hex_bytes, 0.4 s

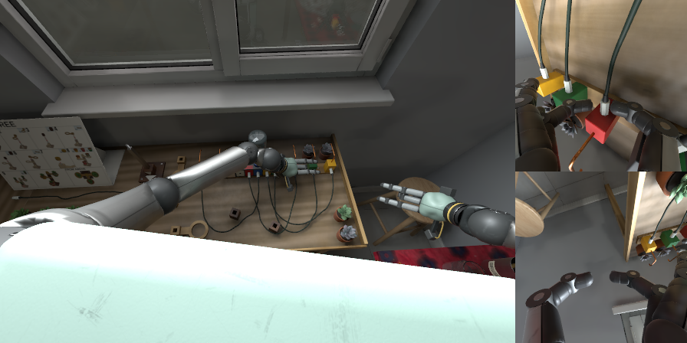R 501 620 252, -4 77 63, -99 -13 9, 21, tips 0 -20 129, 23 102 129, 0 19 130, -23 103 129. L 163 751 404, 54 81 21, -83 56 -3, 23, tips 0 22 129, 23 -91 138, 0 -19 131, -23 -91 138. Base. Camera 1556, 0 88 48, 100 0 0

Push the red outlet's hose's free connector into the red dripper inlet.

800800800800800800D4B80080080080080080080080080080080080086C7C472A800800800C6C80080C7FD8007BF7CB8008008008007C17CF800800800
